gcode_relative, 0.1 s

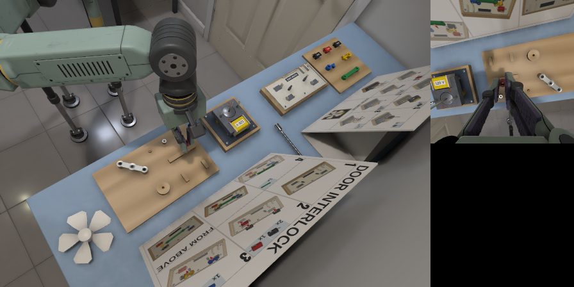R 755 219 105, 18 6 -98, 2 -100 -6, 10. Camera 979 96 642, -32 31 -90, 42 89 16

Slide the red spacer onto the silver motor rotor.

G91 G1 X-6.8 Y18.7 Z9.4 A-0.3 B-0.5 C3.1 S0.0
